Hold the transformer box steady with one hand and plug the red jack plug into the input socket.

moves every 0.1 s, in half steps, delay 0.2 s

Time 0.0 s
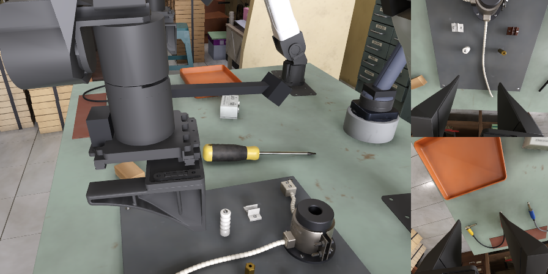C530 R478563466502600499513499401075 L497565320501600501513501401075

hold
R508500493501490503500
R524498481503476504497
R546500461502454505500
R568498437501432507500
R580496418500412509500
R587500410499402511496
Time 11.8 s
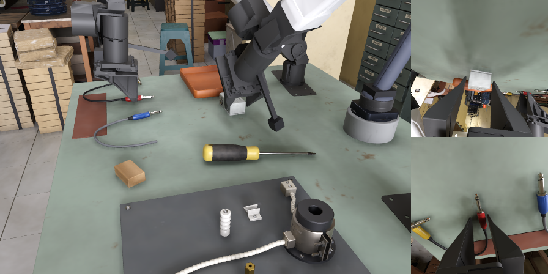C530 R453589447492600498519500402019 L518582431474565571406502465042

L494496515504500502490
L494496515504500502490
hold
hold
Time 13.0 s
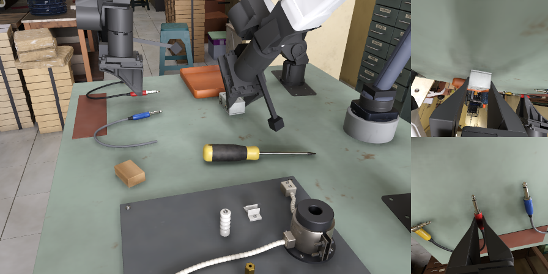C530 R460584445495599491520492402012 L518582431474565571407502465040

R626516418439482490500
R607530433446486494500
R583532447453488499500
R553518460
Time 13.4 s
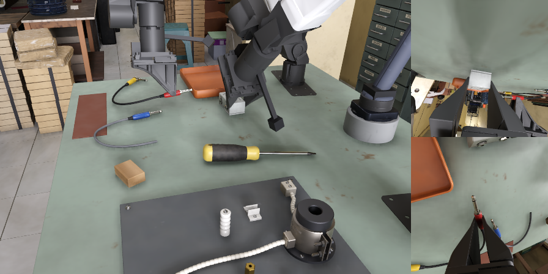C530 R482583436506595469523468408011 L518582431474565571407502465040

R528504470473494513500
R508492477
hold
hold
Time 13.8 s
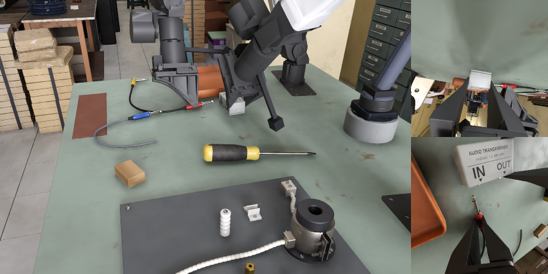C530 R493588433509589456524455414011 L518582431474565571407502465040

hold
hold
hold
hold
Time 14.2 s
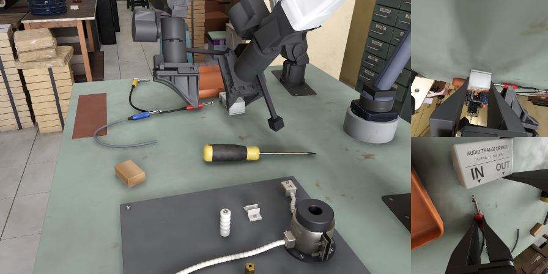C530 R493588432508589454525454415011 L518582431474565571407502465040

R508492493495500509500
R515492497498506512500
R520490497
R520490497
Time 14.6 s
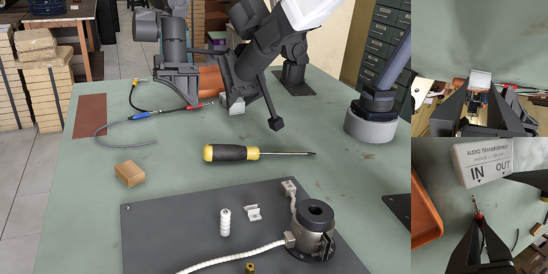C530 R493588432507589454526454415011 L518582431474565571407502465040

R507490495
hold
hold
hold
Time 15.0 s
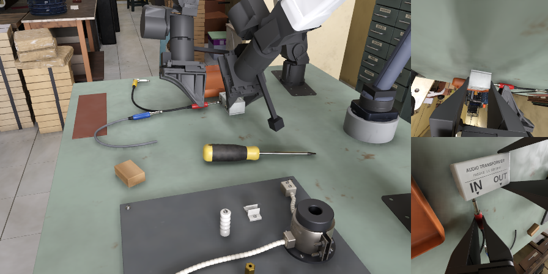C530 R496588432504588454525454415011 L518582431474565571407502465040

R507490499502502501500
R512486499
R513486498
R511488497501502503500
R513492498
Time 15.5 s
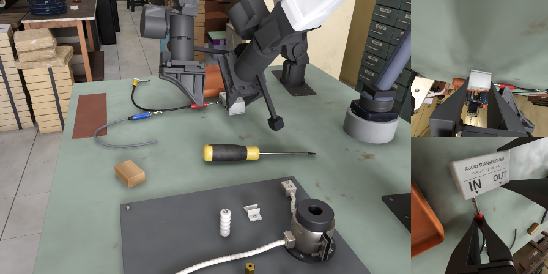C530 R495588432503589454525454415011 L518582431474565571407502465040

R515494501
hold
R511494501499502502500
hold
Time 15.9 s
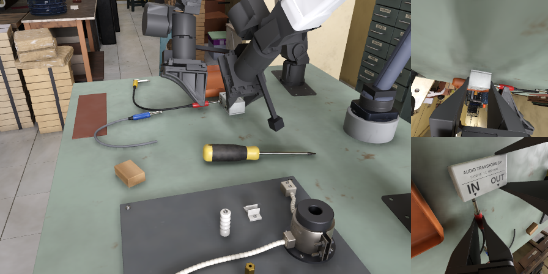C530 R496587432502589454525455414011 L518582431474565571407502465040

hold
R510494499
hold
hold
R511494501500500500500
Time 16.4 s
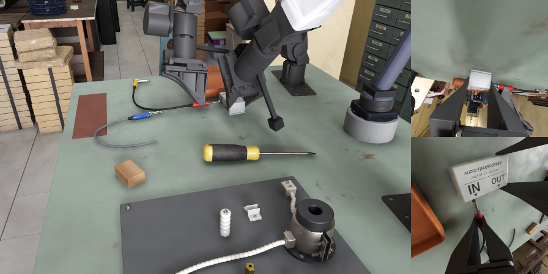C530 R496587432501589454525455415011 L518582431474565571407502465040

R511492506499498502500
R520492509501500498500 L491500504501496503500
R535494512503502490500 L486506488495492504500
R567496518505502478500 L462512470490482510500
R608498524509502462500 L431514451485472519500
R640492532514500449500 L402508438481460526500
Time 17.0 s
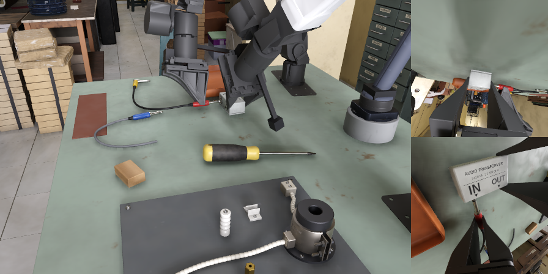C530 R497587433501589454526455414011 L518582431474565571407502464040

R675486542518500433500 L369498423479448539500
R710478554523500415500 L337486401477436547500
R732468559528498402500 L308472380474424556500
R765456568533498384500 L279460358473410567500
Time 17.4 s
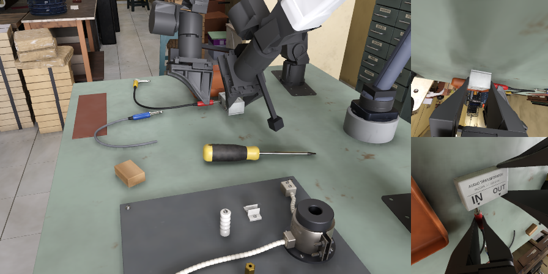C530 R501587434502589455524456414011 L517582430472566570407500463040

R800442575538498366500 L251448334471396575500
R818432580539496355500 L239442323469390579500
R819422579539498351500 L238438320471388580500
R798430574537498359500 L255446334471396575500
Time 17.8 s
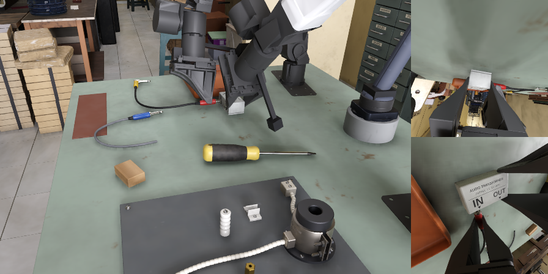C530 R503588436503590456524457413011 L515582429471566569407498462040

R771446566532498374500 L283460358474408565500
R739460558528498390500 L314472382477422556500
R703472548522498405500 L345484403481434544500
R671482537517498423500 L375494419484448534500
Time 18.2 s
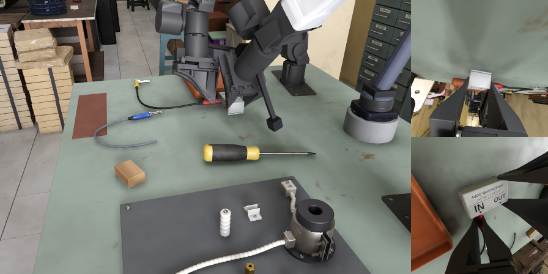C530 R505588436503590457524457413011 L515582429470566568408497462040

R637488528513498439500 L405504435485460524500
R600492517507498454500 L439508453490472515500
R568494509504498468500 L471508473494484506500
R530494500500498484500 L505514487496496495500
R494490490494500499500 L541522495497506485500
R486490488494500503500 L544522499498508483500
R491490491495500502500 L523514494499502490500
R496490491494498499500 L509510491498500495500
L504510488497498496500
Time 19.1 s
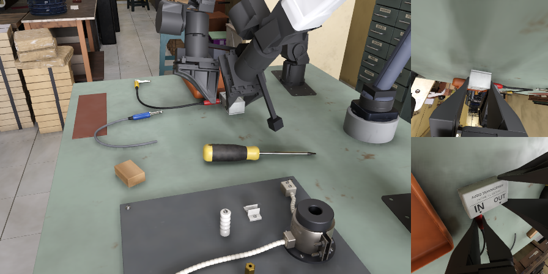C530 R503587435501589455524456413011 L518582431474565571406501465040

R499490490
hold
R499490490494498499521 L507510490497498496522
hold
hold
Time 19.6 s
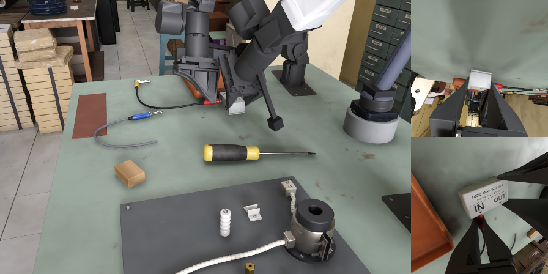C530 R503587435501589455524456413011 L518582431474565571406501465040

hold
L507508492
R494474499496498503500 L509496484499500497500
R487446507496498507500 L512474473500502500500
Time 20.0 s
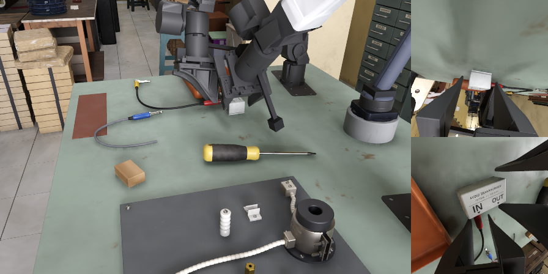C530 R503587435502589454524455414032 L518582431474565571406501465062

R485412515 L515442463501502503500
R485380524497498510500 L515398460506502506500
R491366529 L511374463
R504370530 L512374461
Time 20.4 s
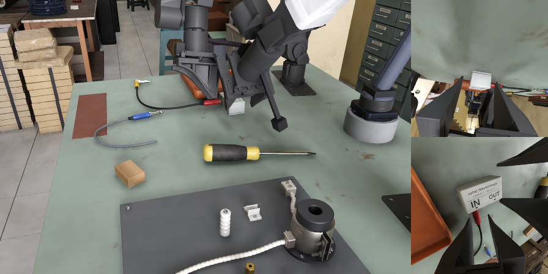C530 R502582436501589454524455414032 L519580428474566571406501465062

R519388528499496497500 L514398462
R527410526 L515420465
R530434521 L515446467
R525454513 L512468473
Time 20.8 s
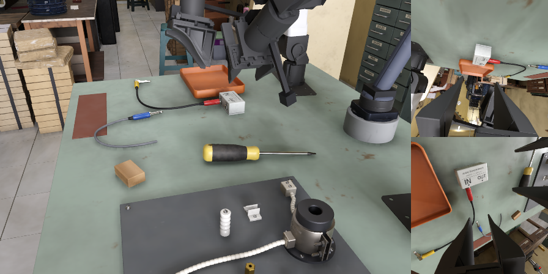C530 R499564439495588453527456414032 L520562425471561574407499464062

L508480481
hold
hold
L499478497504502502500
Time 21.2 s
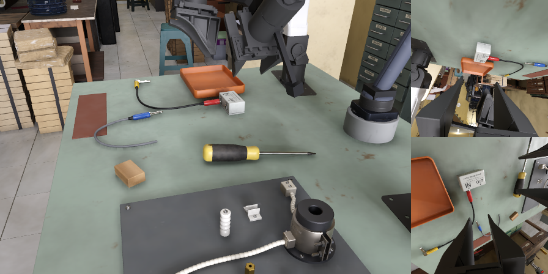C530 R502559441499589454526456414032 L522559421473564572406500465062

hold
hold
hold
hold
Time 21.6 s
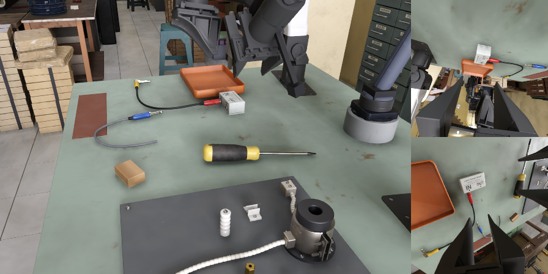C530 R502559441500589454525456414032 L522559421473565572406500465062

hold
hold
hold
hold
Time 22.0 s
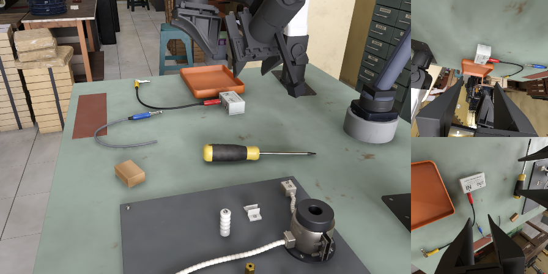C530 R502559441501589454525456414032 L522559421473565572406500465062

hold
hold
hold
hold
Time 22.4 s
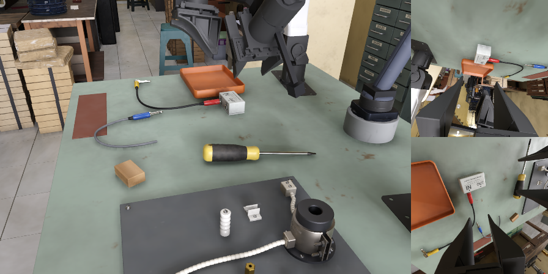C530 R502559441501589454525456414032 L522559421473565572406500465062

done
